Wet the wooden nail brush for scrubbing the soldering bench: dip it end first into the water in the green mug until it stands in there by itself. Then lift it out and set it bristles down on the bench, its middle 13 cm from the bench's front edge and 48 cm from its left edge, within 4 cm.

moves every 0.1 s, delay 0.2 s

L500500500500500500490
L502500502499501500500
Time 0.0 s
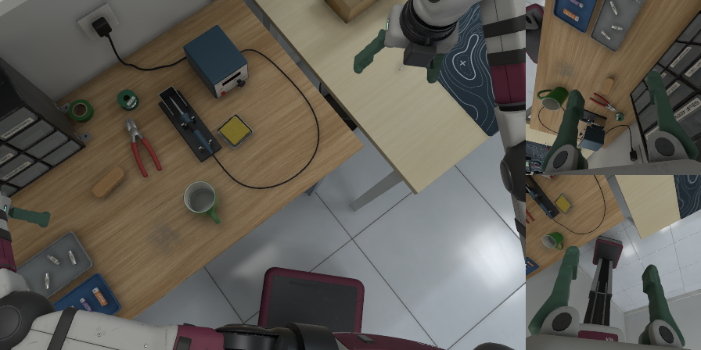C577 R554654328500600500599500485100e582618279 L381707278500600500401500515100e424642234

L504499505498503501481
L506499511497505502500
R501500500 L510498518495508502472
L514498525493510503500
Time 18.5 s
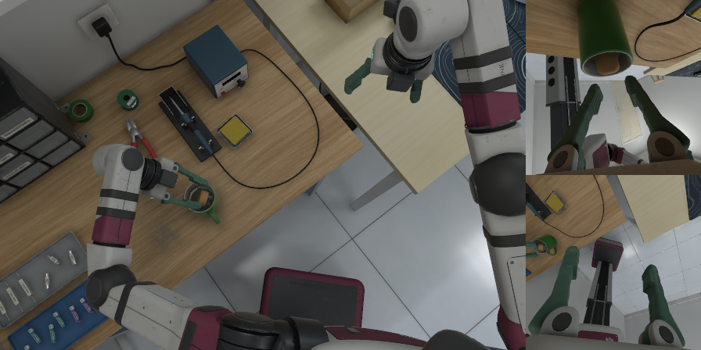C577 R554674328500600500599500485100e582638279 L465742295570570482525500597038e434695243

L500509500
L500508499
L501508499
L500506500
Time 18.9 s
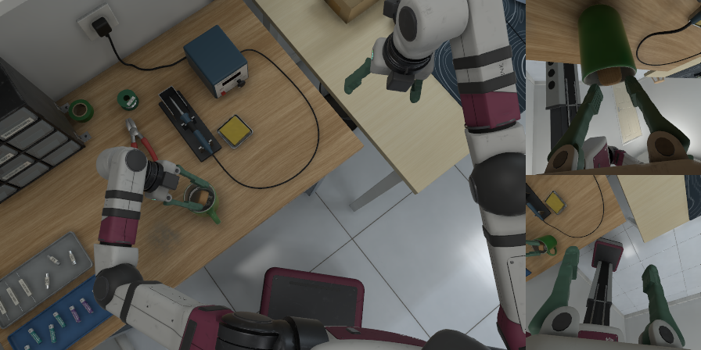C577 R554674328500600500599500485100e582638279 L465747295570569482525500597038e436698244

L500504500
L500502500
hold
hold
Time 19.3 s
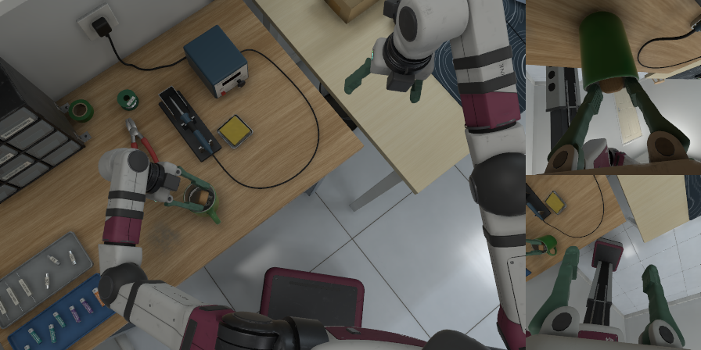C577 R554674328500600500599500485100e582638279 L465750294570569482525500597038e438700244

L500500500500500500489
hold
hold
hold
hold
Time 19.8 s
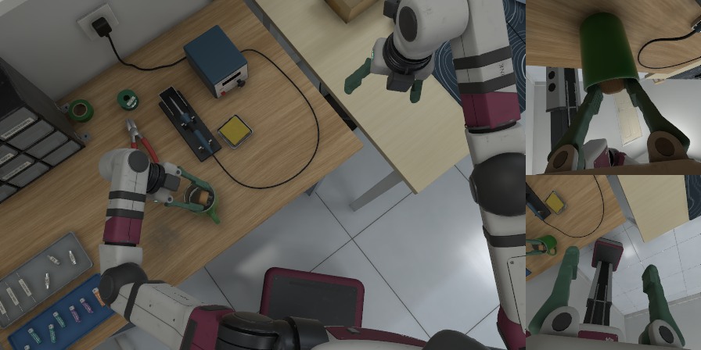C577 R554674328500600500599500485100e582638279 L465750294570570482525500597038e438700244

hold
hold
hold
L501498500
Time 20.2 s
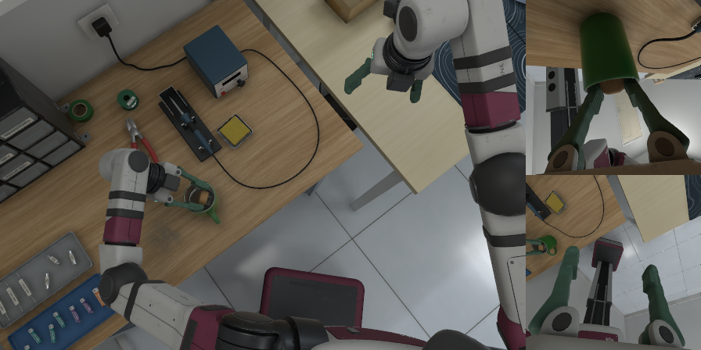C577 R554674328500600500599500485100e582638279 L465750294570570482525500597035e438700244

L501495500
L502490500
L503484499
L504476499499500499500
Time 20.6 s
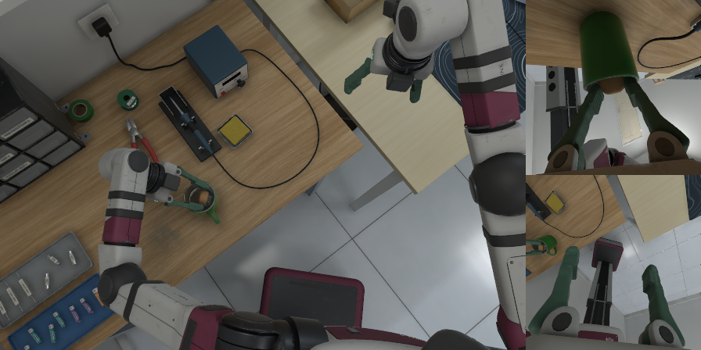C577 R554674328500600500599500485100e582638279 L465750295569570482525500597035e437699244

L504470499499500497500
L503465499499501496500
L501463499499501495500
L500467498500502497500
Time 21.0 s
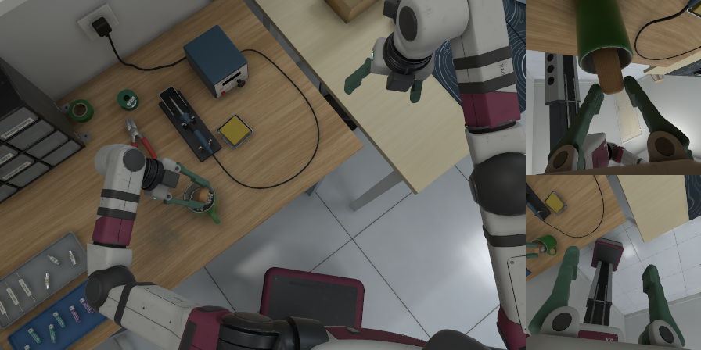C577 R554674328500600500599500485100e582638279 L467739294570569481525501597035e433693243

L499475497501503501500
L497485496503505507500
L495493494504506511500
L493498493506507513500
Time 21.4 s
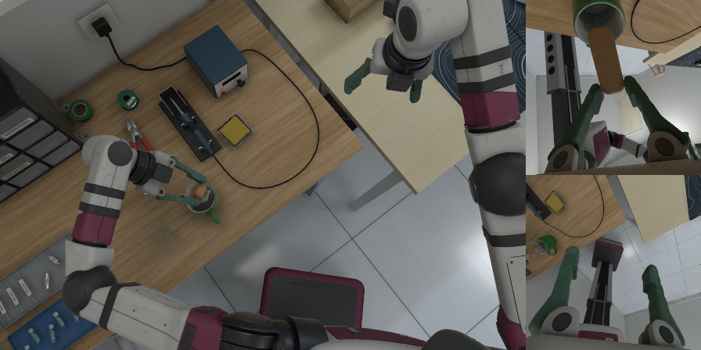C577 R554674328500600500599500485100e582638279 L467725293571567479528500596035e429682243

L492501492507507514500
L492503491507507514500
L491505490508508513500
L491507490509508513500
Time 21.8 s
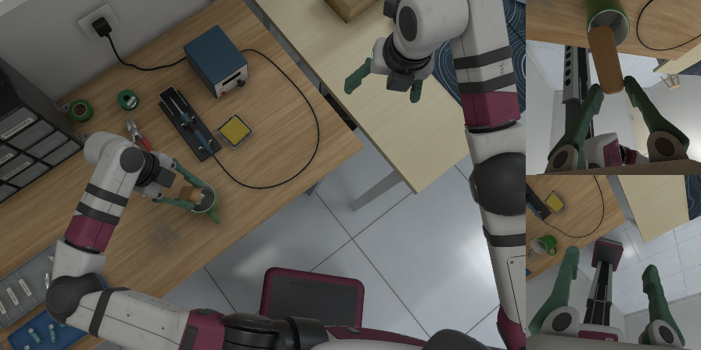C577 R554674328500600500599500485100e582638279 L464724291555581479538498593035e426674240

L491510489509508513500
L490512489509508513500
L490514489509507513500
L490518489510507512500
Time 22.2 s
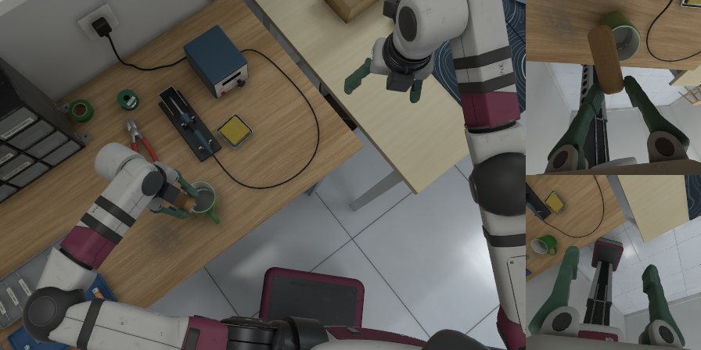C577 R554674328500600500599500485100e582638279 L460727286535593485550495587035e424663236

L489520489510508512500
L490522487510508512500
L490525487510507512500
L489527488510506512500
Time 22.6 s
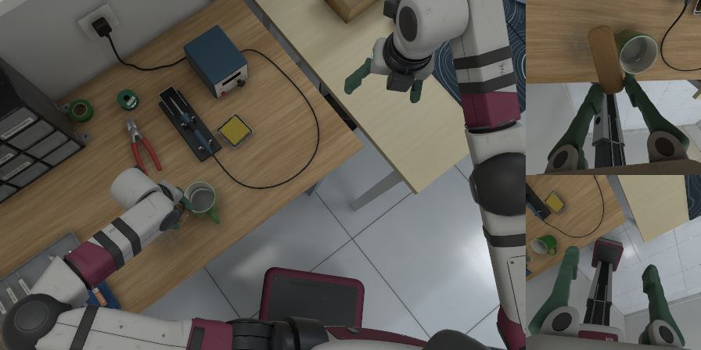C577 R554674328500600500599500485100e582638279 L455735281515599496561494579035e425652232

L488528489511505513500
L488529489510504513500
L489529488509504513500
L490529488508503513500
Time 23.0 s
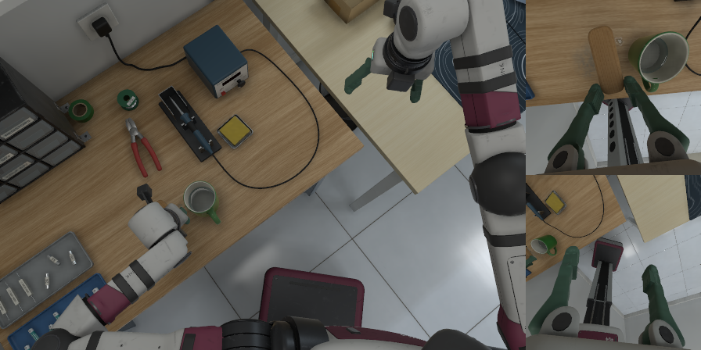C577 R554674328500600500599500485100e582638279 L451747276498599511569493572035e425678216

L492529488507503513500
L493524490505502510500
L495517493503501507500
L497510496502501504500
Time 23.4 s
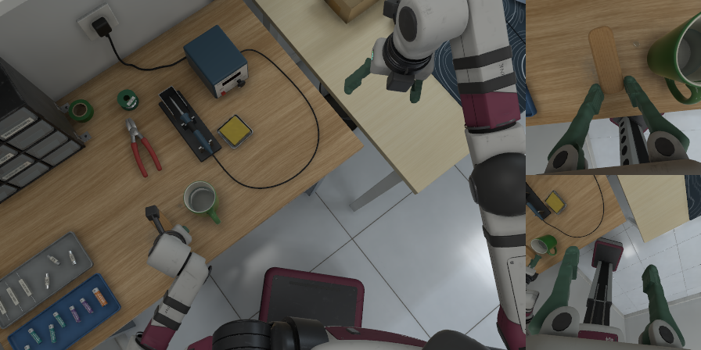C577 R554674328500600500599500485100e582638279 L447758272483596523573496568035e445709197

hold
hold
hold
L501502500
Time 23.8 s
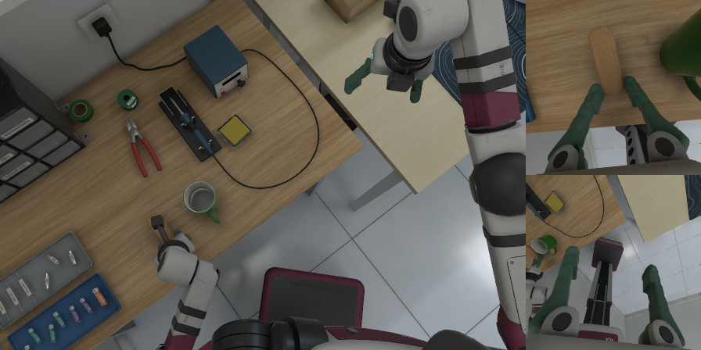C577 R554674328500600500599500485100e582638279 L445764269475593528575500566035e454714192

L501504499501500501500
L501505499502500502500
L501506499502500503500
L501506499
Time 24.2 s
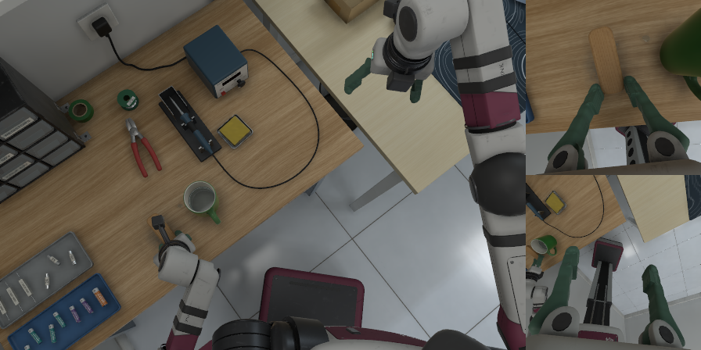C577 R554674328500600500599500485100e582638279 L445765269475592529575500566035e456715192

L501504499501500501500
L500502500501500501500
hold
hold
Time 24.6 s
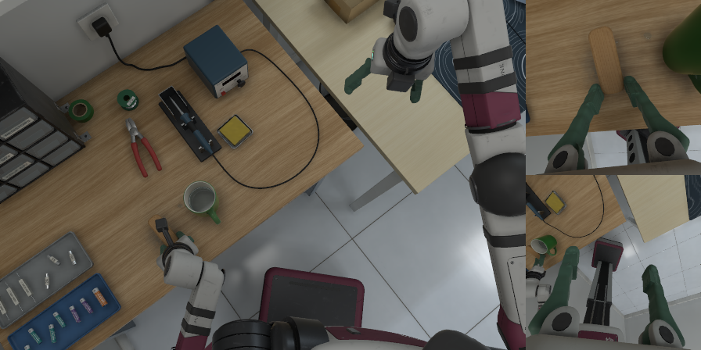C577 R554674328500600500599500485100e582638279 L445768268472591531575501566035e461718191

hold
L500501500500500500515
hold
hold
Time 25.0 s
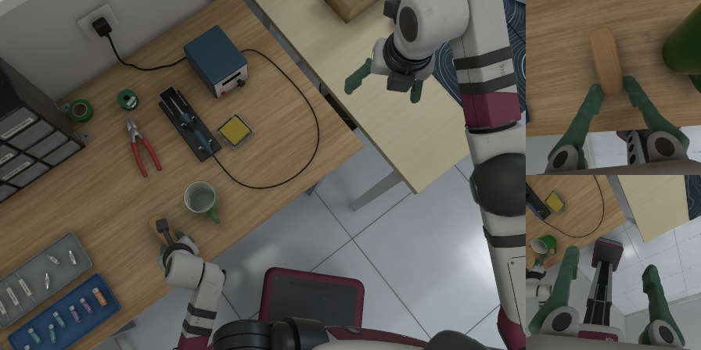C577 R554674328500600500599500485100e582638279 L445768268472591531575501566035e461718190

hold
hold
L500500499
L500498499500500500509
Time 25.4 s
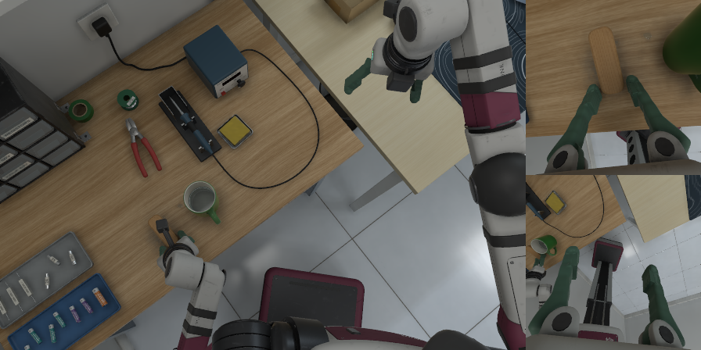C577 R554674328500600500599500485100e582638279 L445768269472591531575501566046e462718190

L501494498
L502489498500500500516
L503482497499499501500
L503478496499498504520
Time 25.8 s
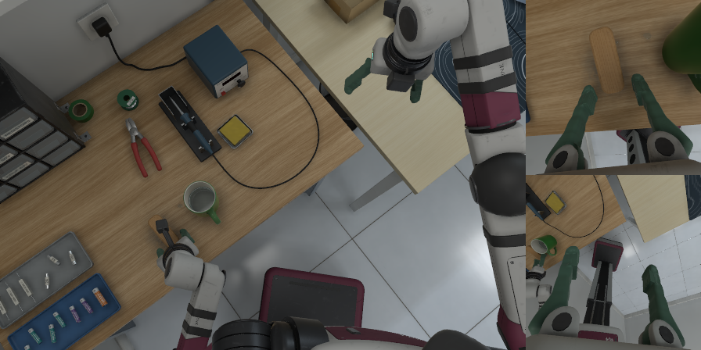C577 R554674328500600500599500485100e582638279 L445767268472591531575501566059e461718190

L503476496498497508500
L504476496497495512519
L504476496496494514500
L504475495495493514511
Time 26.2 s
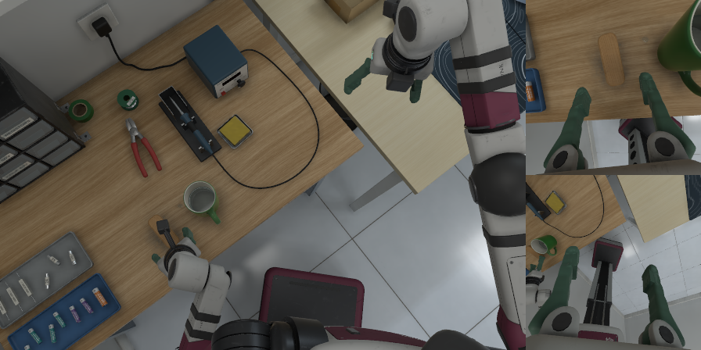C577 R554674328500600500599500485100e582638279 L446758266465589529573506568082e463720191

L503476495494493514500
L503480495495494512500
L503486497496496508500
L501492498497498505500
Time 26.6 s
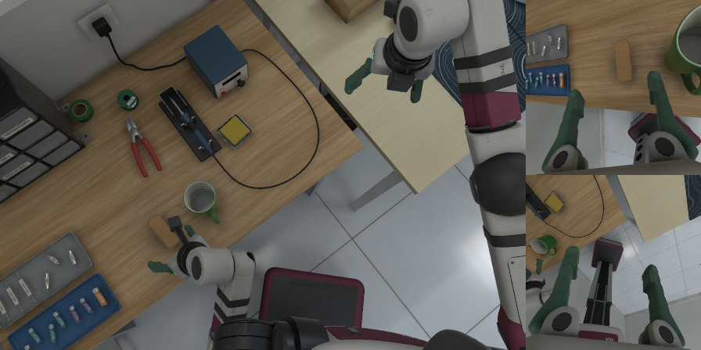C577 R554674328500600500599500485100e582638279 L448748265448583521565522573100e481730200

L500497499499499502500
hold
hold
hold
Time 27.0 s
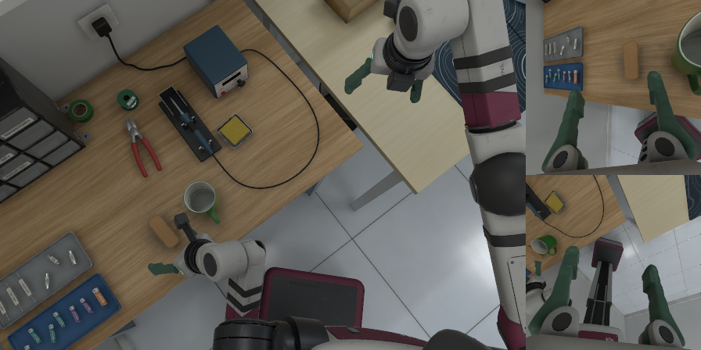C577 R554674328500600500599500485100e582638279 L449743263438577514558533575100e487732205

hold
hold
hold
hold
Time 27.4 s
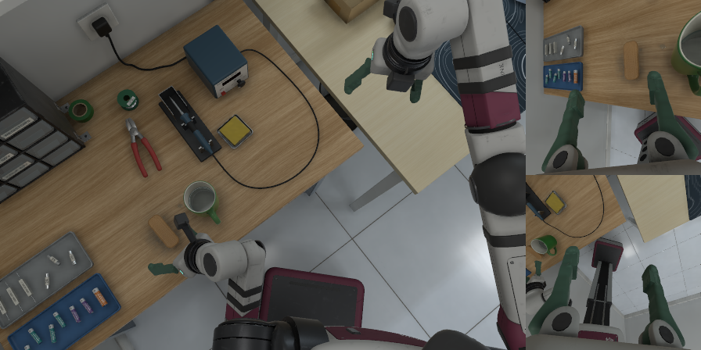C577 R554674328500600500599500485100e582638279 L449743263438577514558533575100e487732205

hold
hold
hold
hold
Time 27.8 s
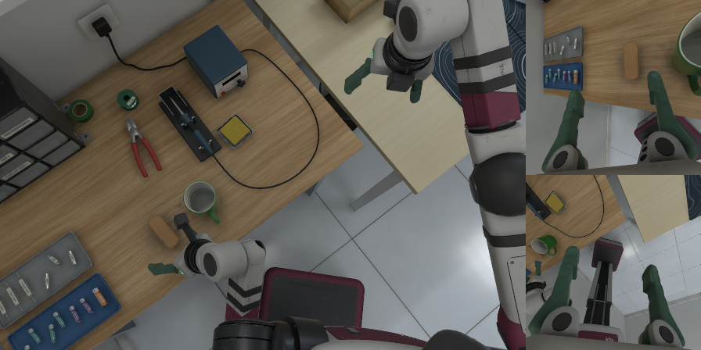C577 R554674328500600500599500485100e582638279 L449743263438577514558533575100e488732205

hold
hold
hold
hold
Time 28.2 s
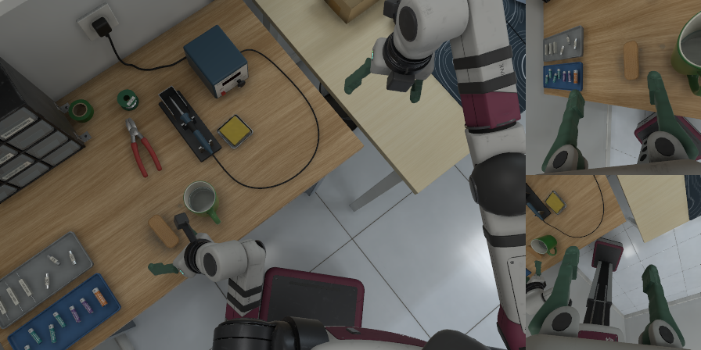C577 R554674328500600500599500485100e582638279 L449743263438577514558533575100e487732205

done
